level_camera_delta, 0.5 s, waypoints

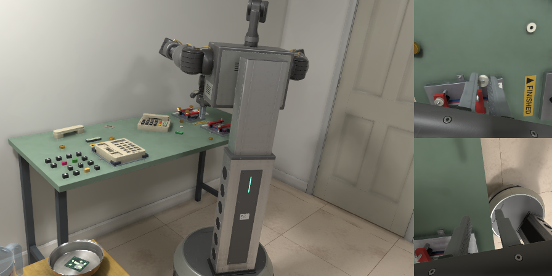R 343 596 2035, 0 100 0, 76 0 -65, 38. L 31 600 1978, -1 100 -1, -42 0 91, 17. Base. Camera 692, 4 35 94, 99 -10 0

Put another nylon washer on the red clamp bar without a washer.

R499500500 L552513527501500499494 B500500500
